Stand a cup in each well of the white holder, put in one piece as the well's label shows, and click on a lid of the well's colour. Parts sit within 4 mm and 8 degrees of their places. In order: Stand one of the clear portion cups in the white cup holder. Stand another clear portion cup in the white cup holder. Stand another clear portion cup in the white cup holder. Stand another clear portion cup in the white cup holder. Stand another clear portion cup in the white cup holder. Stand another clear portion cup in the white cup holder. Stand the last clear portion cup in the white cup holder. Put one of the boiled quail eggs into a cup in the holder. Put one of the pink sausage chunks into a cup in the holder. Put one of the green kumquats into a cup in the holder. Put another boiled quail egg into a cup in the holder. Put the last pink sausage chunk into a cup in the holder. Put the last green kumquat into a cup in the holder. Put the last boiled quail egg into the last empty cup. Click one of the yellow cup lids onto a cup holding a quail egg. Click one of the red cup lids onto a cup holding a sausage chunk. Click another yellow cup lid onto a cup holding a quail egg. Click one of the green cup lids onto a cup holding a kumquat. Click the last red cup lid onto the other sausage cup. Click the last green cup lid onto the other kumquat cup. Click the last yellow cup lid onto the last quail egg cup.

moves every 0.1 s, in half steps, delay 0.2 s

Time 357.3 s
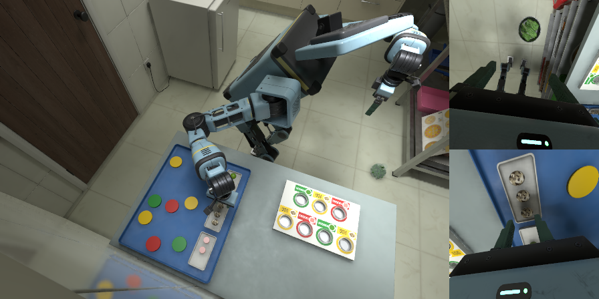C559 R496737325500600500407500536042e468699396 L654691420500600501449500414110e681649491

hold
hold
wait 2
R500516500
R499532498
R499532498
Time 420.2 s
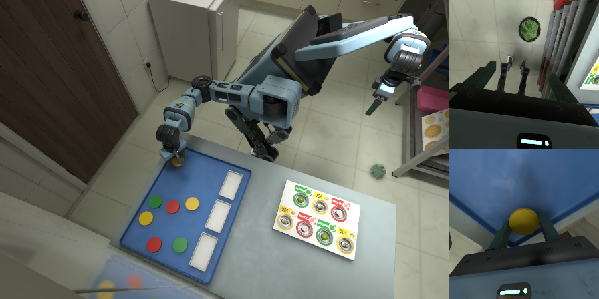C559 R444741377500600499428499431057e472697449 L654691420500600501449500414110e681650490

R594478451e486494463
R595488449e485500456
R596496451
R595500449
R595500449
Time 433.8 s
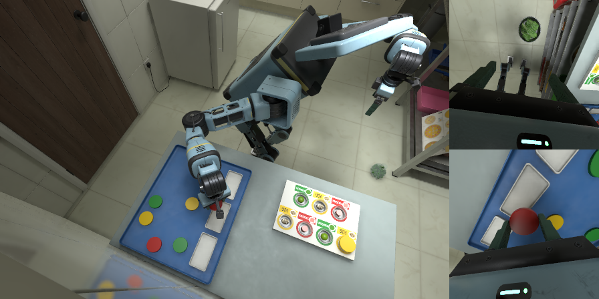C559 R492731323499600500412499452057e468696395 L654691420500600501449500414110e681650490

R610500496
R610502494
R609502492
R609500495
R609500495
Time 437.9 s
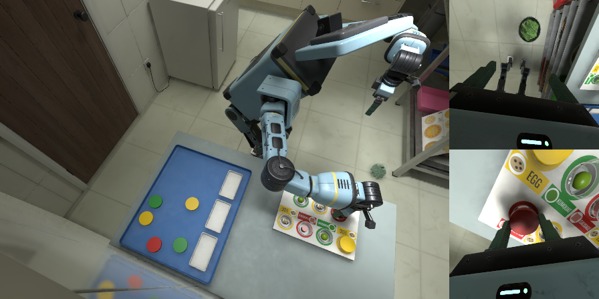C559 R618739318500600500412500452057e541678333 L654691420500600501449500414110e681650490

hold
hold
R500506500
R500512500
R500516500
R500522500
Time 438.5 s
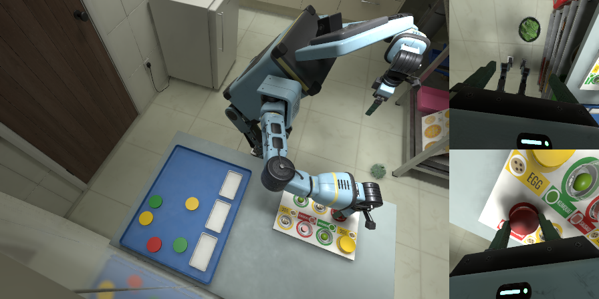C559 R618740318500600500412500452057e542679333 L654691420500600501449500414110e681650490

R500524500
hold
hold
R500512500
R500504500500500500511
hold
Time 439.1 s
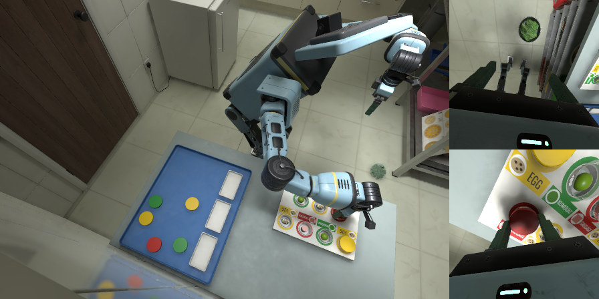C559 R618740318500600500412500452057e542679333 L654691421500600500449500414110e681650490

R500500500
hold
R500494500
R499472498
R490450500
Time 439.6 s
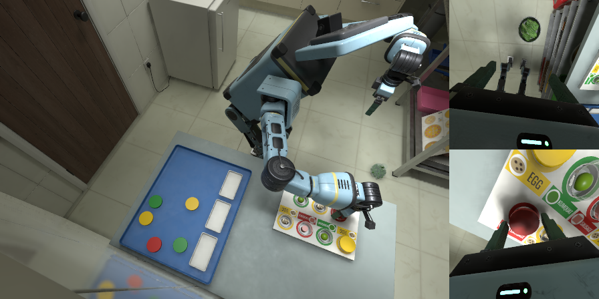C559 R618740318500600500412500452068e542679333 L654691420500600501449500414110e681650490

R455456505
R417474508
R398490507
R395496507
R397500509
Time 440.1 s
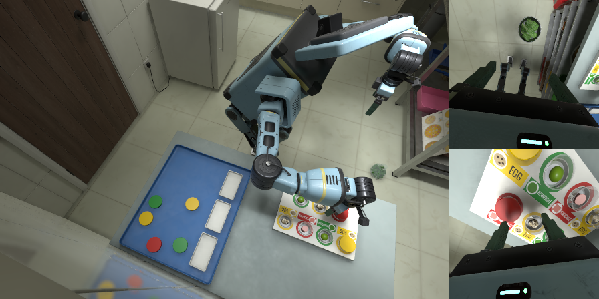C559 R606731319501600499412500452068e532677335 L654691420500600501449500414110e681650490

R395500510
R394500508
R395500507e418530548
R397500509
R397500509
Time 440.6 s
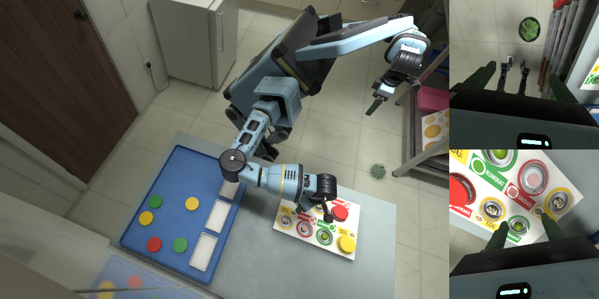C559 R577731321501600500412501452068e505686344 L654691420500600501449500414110e681650490

R397498509
R395500507
R395500507e443516569
R397500509e445496572
R395498510e452494572
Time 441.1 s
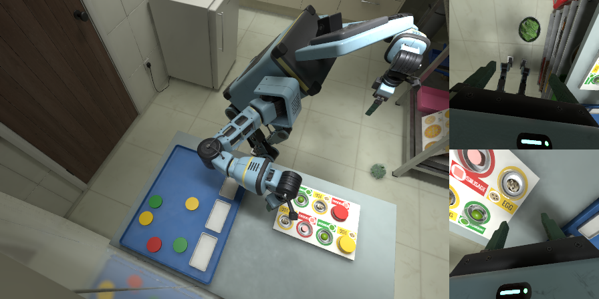C559 R548731323501600500412501452068e485695362 L654691420500600501449500414110e681650490

R395498507
R395500507
R395500507e468490569
R395500507e470474568
R397498509500500503500
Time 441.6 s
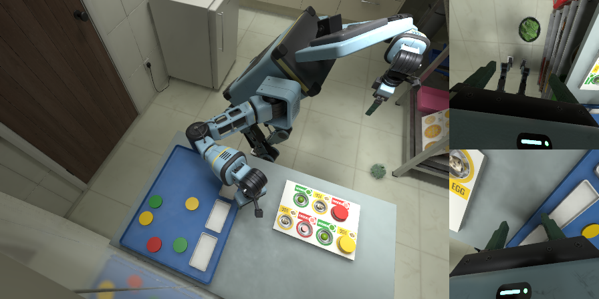C559 R519731325501600500412501452068e472696382 L654691420500600501449500414110e681650490

R397502509
R395504507
R395506507
R397510509
R398518507
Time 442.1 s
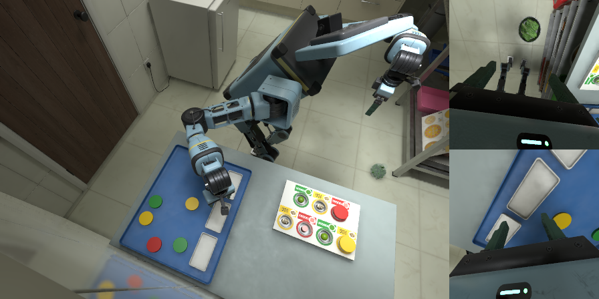C559 R490732327500600500413500452068e467693398 L654691420500600501449500414110e681650490

R403526506
R421536507
R443542505
R468536502
R490524500
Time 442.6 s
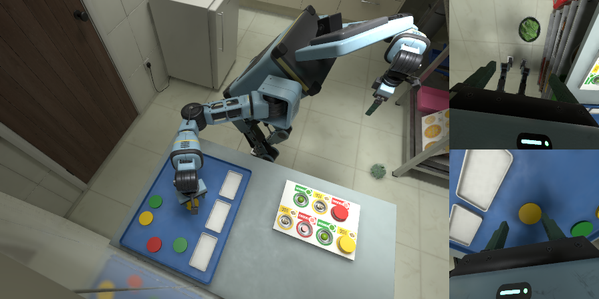C559 R465739328500600500412500452068e465694405 L654691420500600501449500414110e681650490

R500512500
hold
hold
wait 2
R500516497
R500532497
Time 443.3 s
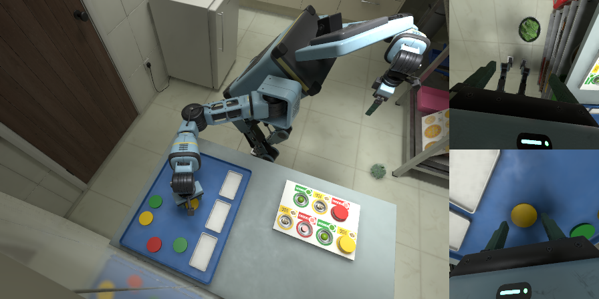C559 R462743329500600500412500452068e465696406 L654691420500600501449500414110e681650490

R500532500
R500522500
R500514500
R500510500
hold
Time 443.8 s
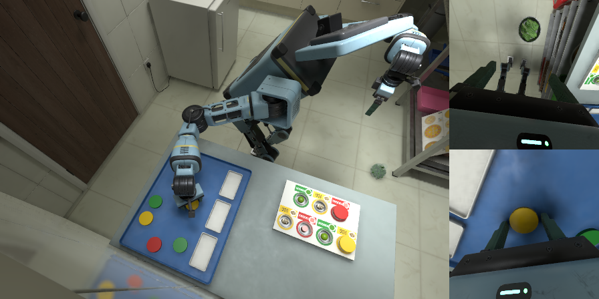C559 R462749328500600500412500452068e466699406 L654691420500600501449500414110e681650490

hold
R500502500500500500480
hold
hold
hold
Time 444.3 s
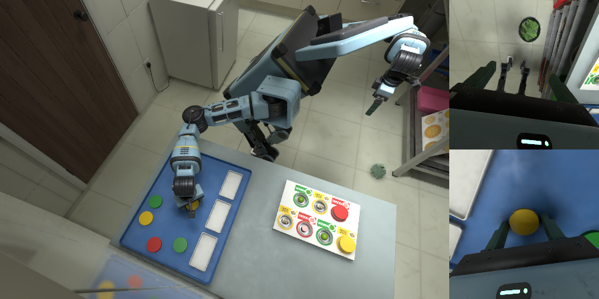C559 R463750328500600500413500452060e466699406 L654691420500600501449500414110e681650490

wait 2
R504474499
R514444499
R543430499
R568432499
R587448497
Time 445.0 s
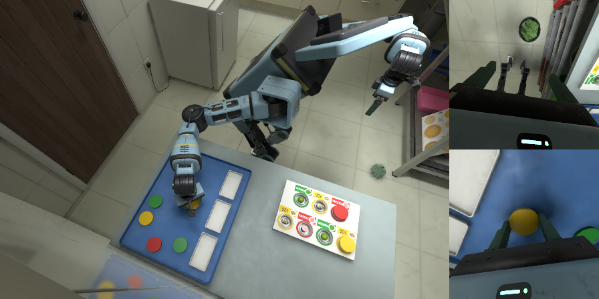C559 R464745328500600500412500452058e466697406 L654691420500600501449500414110e681650490

R599464495
R604478496
R607488496
R607496496
R606500497
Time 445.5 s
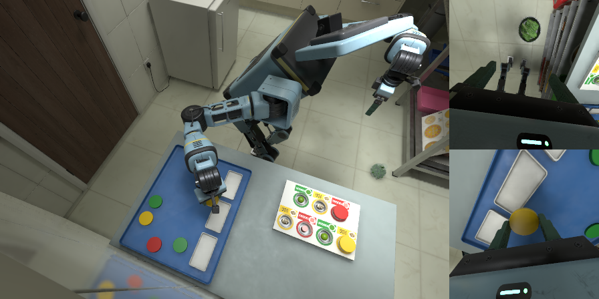C559 R488732328499600500412499452058e466694400 L654691420500600501449500414110e681650490

R606500497e514492448
R607500496
R607500496
R607502496
R607502496
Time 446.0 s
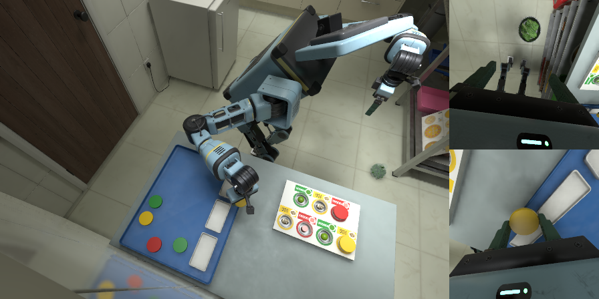C559 R517731327499600500412499452058e470693386 L654691420500600501449500414110e681650490

R607500496
R606500495
R606500497
R606500497e564478426
R607500496e569476429
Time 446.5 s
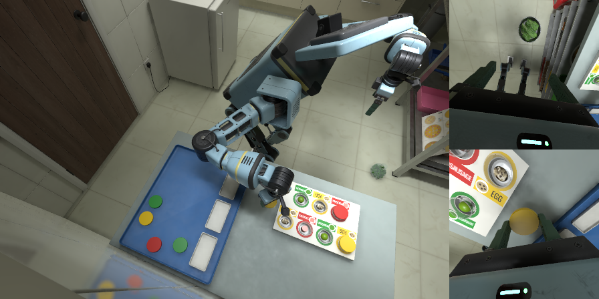C559 R547731326499600500412499452058e481691366 L654691420500600501449500414110e681650490

R606502495
R607504496
R607506496
R603508497
R590512497
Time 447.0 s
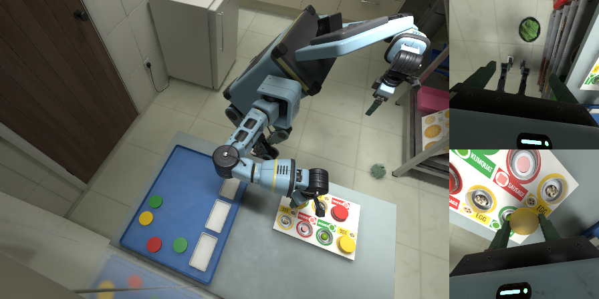C559 R576731326499600500412499452058e502685346 L654691420500600501449500414110e681650490

R574514497
R547514498
R523512500
R507508499
hold
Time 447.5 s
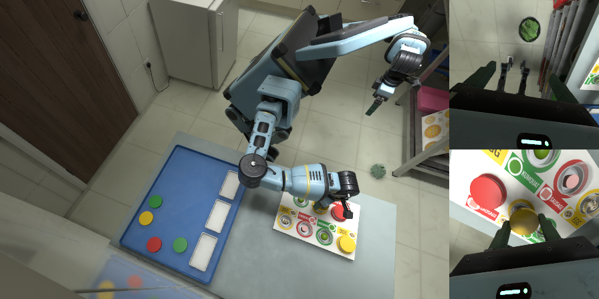C559 R598734325499600500412499452058e522681337 L654691420500600501449500414110e681650490

hold
hold
hold
R500506497509500505500
R502512496518500509500
R502514496518500509500
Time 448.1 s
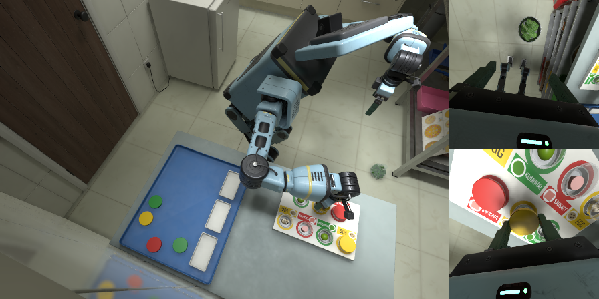C559 R599736325499600501412500452058e522681337 L654691420500600501449500414110e681650490

R500510497513500507500
R500508500
Re503494497
R497502505
R495500509
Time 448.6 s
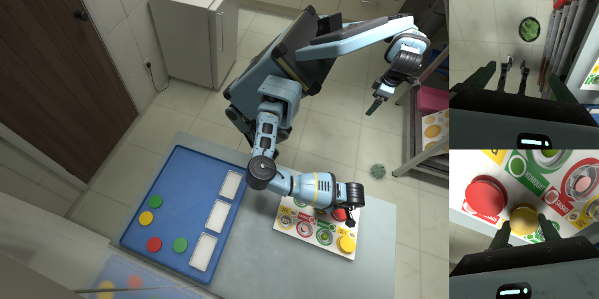C559 R600739324493599512412500452058e528681335 L654691420500600501449500414110e681650490

R496502508499500498500
R498502504495500497500
R498504501485500494500
R499506498478502489500
R500506497
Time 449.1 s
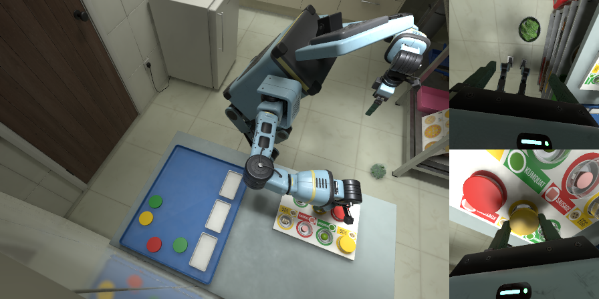C559 R599739326496600509412500452058e526681336 L654691420500600501449500414110e681649491

R502504496496500498500
hold
R500504497
hold
hold
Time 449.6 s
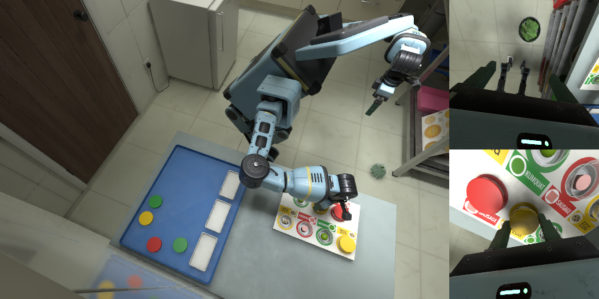C559 R599740325500600500412500452058e522681337 L654691420500600501449500414110e681649491

R500506500
R500512500
R500516500
R500522500
hold
R499522498
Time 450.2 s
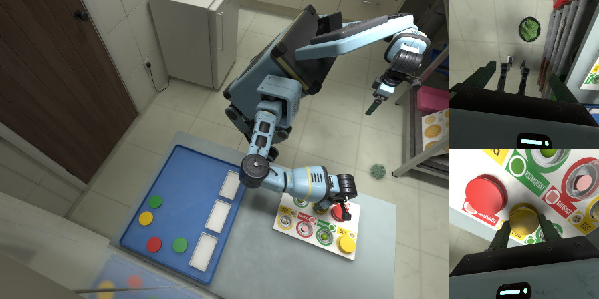C559 R599740325500600500412500452058e522681337 L654691420500600500449500414110e681649490

hold
hold
R499512498
R499504498500500500510
R500502500
R500500500
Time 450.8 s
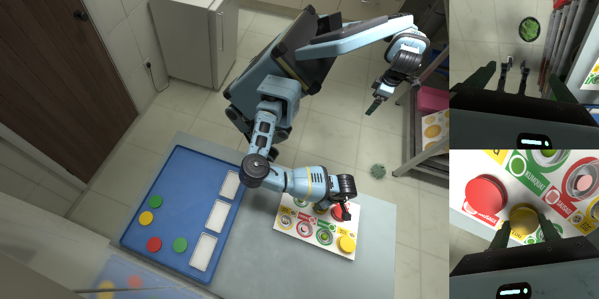C559 R599740325500600500412500452058e523681337 L654691420500600501449500414110e681649491

hold
R500496500
R500486500
R500474500
R500464500
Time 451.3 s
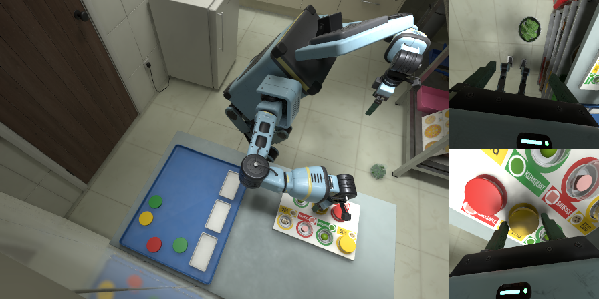C559 R599740325500600500412500452068e522681337 L654691420500600501449500414110e681649491

R500464500
R500478500
hold
hold
hold
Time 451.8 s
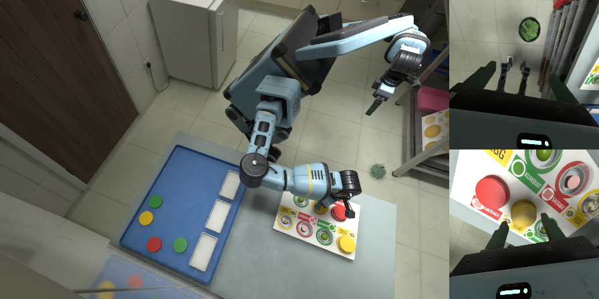C559 R599733325500600500412500452068e522680337 L654691420500600501449500414110e681649491

R500500500
B498498500
B491492500
B482484500
B474476500
B469471500
B468470500
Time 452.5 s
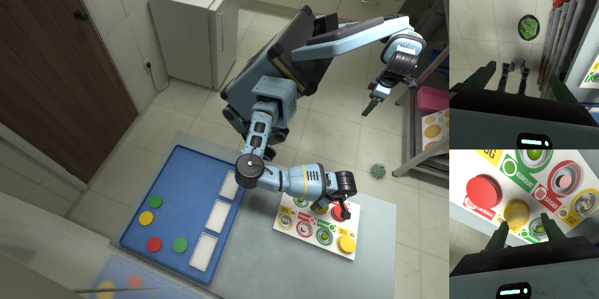C559 R593733324500600500412500452068e517680336 L648691419499600500449500414110e676649490

B470473499
B475477499
B482484500
B491492500
hold
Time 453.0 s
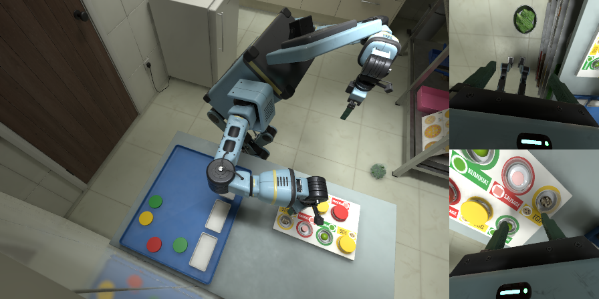C559 R570732319500600500412500452068e495680332 L625691414500600501449500414110e654649485

hold
hold
hold
hold
hold
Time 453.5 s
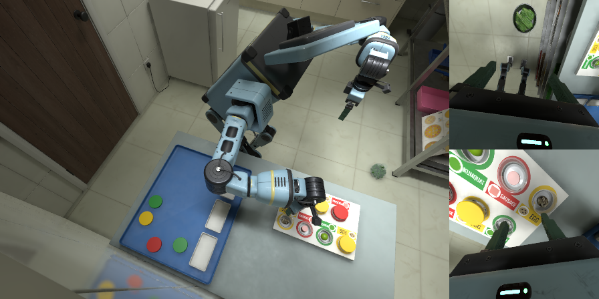C559 R570733319500600500412500452068e492680331 L625691414500600501449500414110e651649484

hold
R477484493
R450470486
R424472479
R405482474
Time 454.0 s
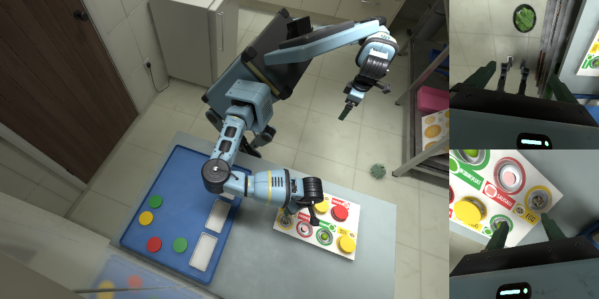C559 R566730318500600500412500452068e491680332 L624691414500600501449500414110e651649484

R395490471
R395494471
R395498471
R395498471e441522545
R392500471
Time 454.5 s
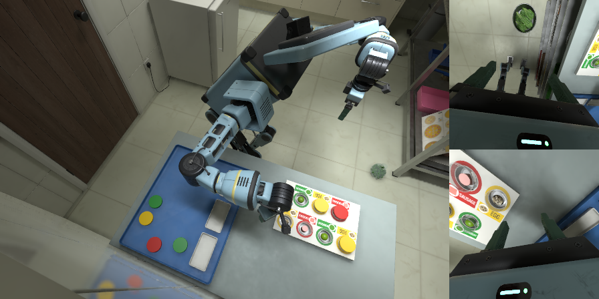C559 R539726310501600500412501452068e471687341 L624691414500600501449500414110e651649484

R392500471
R395498471
R397500470e466504538
R395500471e469494535
R394500470e474494531
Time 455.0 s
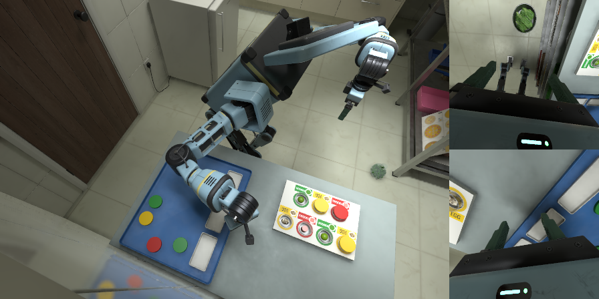C559 R510726302501600500412501452068e457693354 L624691414500600501449500414110e651650484

R394502470
R395506471
R395510471
R397516470
R399528470
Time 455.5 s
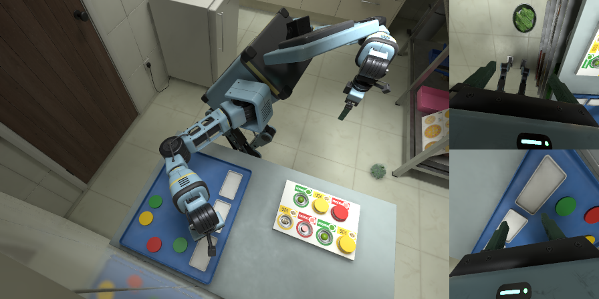C559 R481727294501600500412501452068e450693362 L624691414500600501449500414110e651649484

R406540473
R427554479
R452560485e500504503
R475548492
R492528496
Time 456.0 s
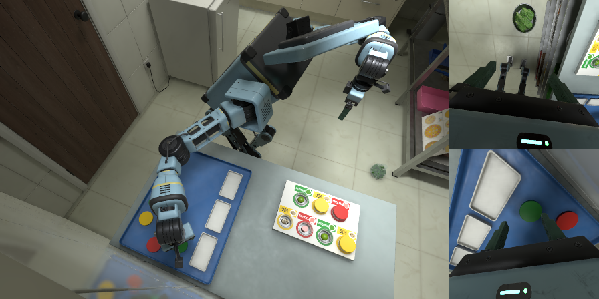C559 R457738287501600501412501452068e449694363 L624691414500600501449500414110e651649484

R500512500
hold
hold
hold
hold
R500502500
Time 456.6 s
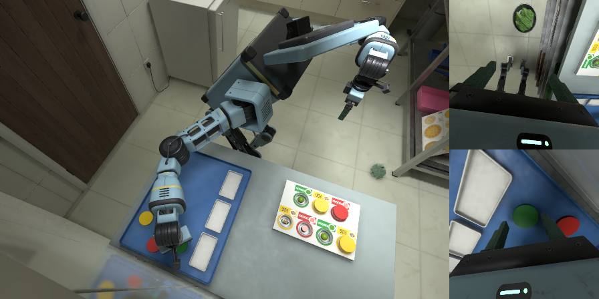C559 R455743286500600500412500452068e449694364 L624691414500600501449500414110e651649484

R500504500
R497516500
R496528498
R496530498
R499524498
R498514501
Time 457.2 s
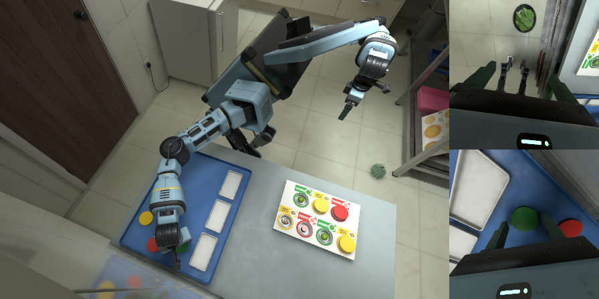C559 R454748286500600500412500452068e450695364 L624691414500600501449500414110e651649484

R500508500
hold
hold
hold
R500504500500500500480
hold
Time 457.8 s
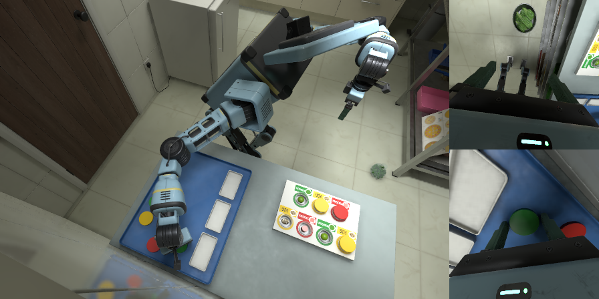C559 R454750286500600500412500452067e450696364 L624691414500600501449500414110e651649484

hold
hold
hold
hold
R503478500
R514448502
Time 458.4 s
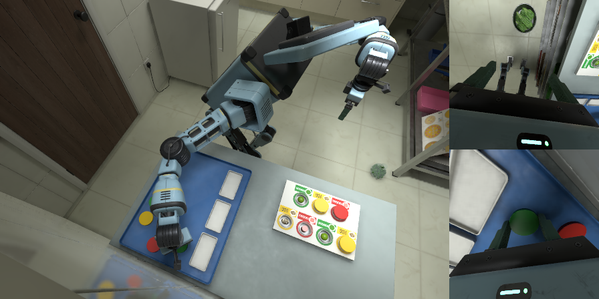C559 R454750286500600500412500452057e450697364 L624691414500600501449500414110e651649484

R540432502
R565432501501500502500
R585446504
R596462505e514490479
R601476504e515486477
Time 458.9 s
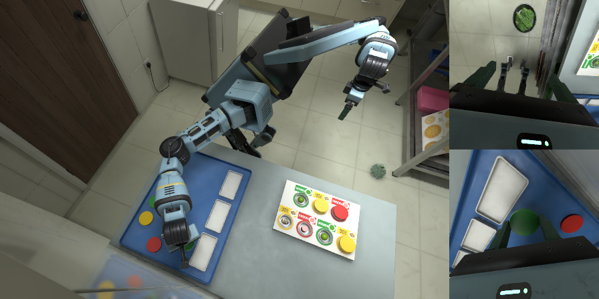C559 R465736287500600500412500452057e450694363 L624691414500600501449500414110e651649484

R603486504
R605494506
R605498506
R605500506
R605500506
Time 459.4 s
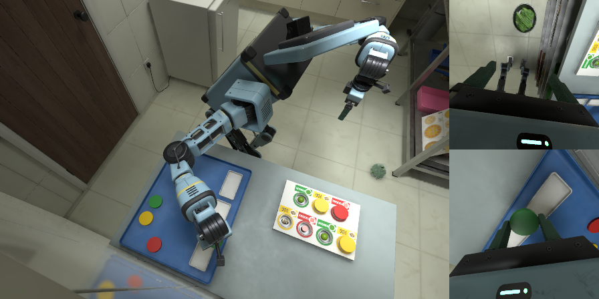C559 R493731288499600500412499452057e455691356 L624691414500600501449500414110e651649484

R603500504
R603500504
R603502504
R605502506
R606500505
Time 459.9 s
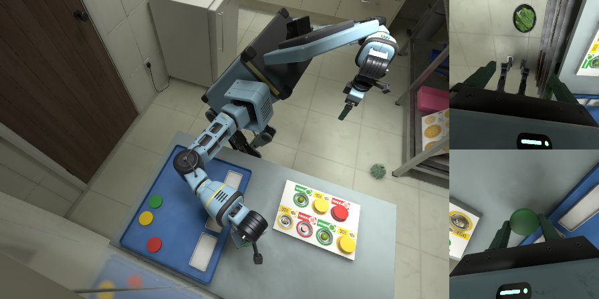C559 R521731290499600500412499452057e466688345 L624691414500600501449500414110e651649484

R603498504
R603500504
R603500504
R603500504e577482469
R605502506e583488472
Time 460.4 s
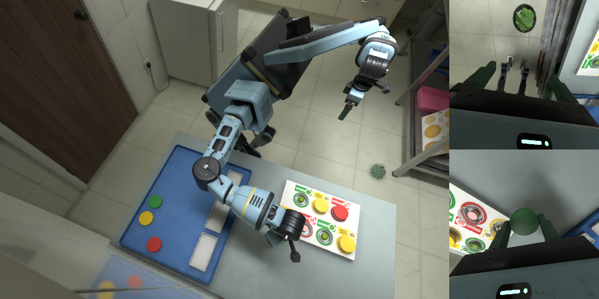C559 R550731292499600500412499452057e483682335 L624691414500600501449500414110e651649484

R605504506e586488477
R605502506e590488481
R603506504
R601508504
R589510503
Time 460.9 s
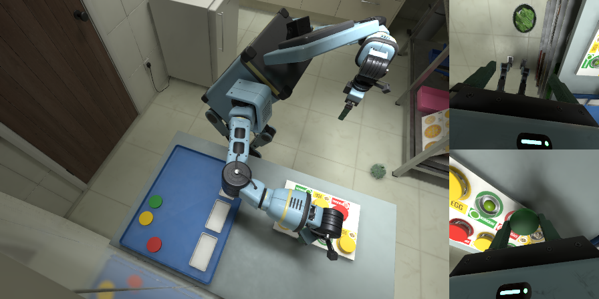C559 R579731294499600500412500452057e507678328 L624691414500600501449500414110e651649484

R571514502
R544514501
R521512501
R507508502
hold
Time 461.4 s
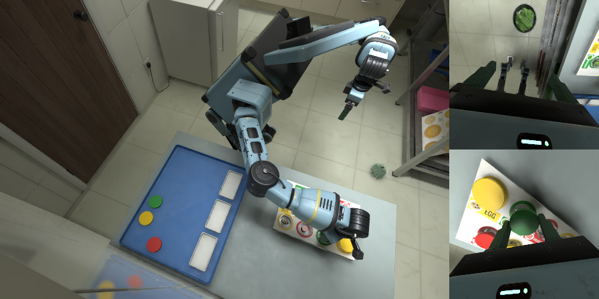C559 R598735295500600500412500452057e528677328 L624691414500600501449500414110e651649484

hold
hold
hold
R502506496509500505500
R501512494518500509500
R502514496518500509500
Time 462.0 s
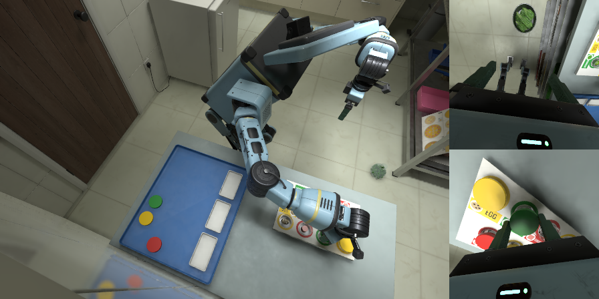C559 R599735295500600500412500452057e529677328 L624691414500600501449500414110e651649484

R500510497512500508500
R500506500
R498506501501500502500
R497502505
R495500509
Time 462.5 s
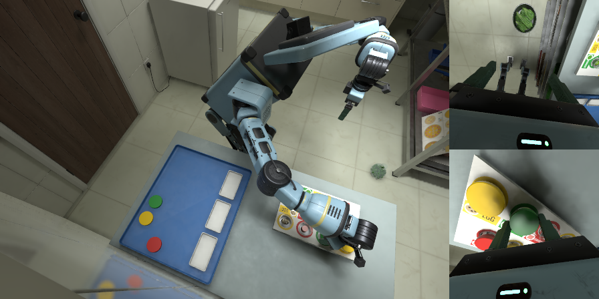C559 R599738294493599512412499452057e538679330 L624691414500600501449500414110e651649484

R496500508497500497500e483490495
R498502504493500495500
R500504500485500491500
R499506498481500489500
R500504497487500493500
